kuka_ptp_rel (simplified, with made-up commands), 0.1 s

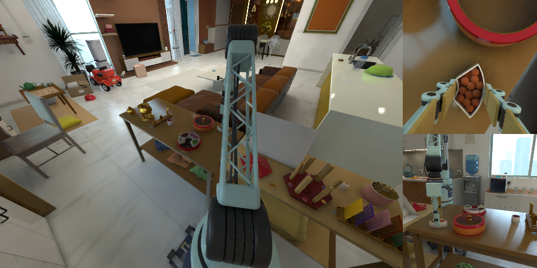R joints 61 55 86 0 39 -83, 464 -775 45, 0 0 -100, 37 -93 0, 57. Torso joints 157. Base. Camera 31 142 796, 46 -61 -64, -80 -60 0

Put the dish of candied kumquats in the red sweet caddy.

PTP_REL {A1 -0.06, A2 -0.39, A3 0.30, A4 -0.04, A5 0.02, A6 0.60}
GRIP(47.1)
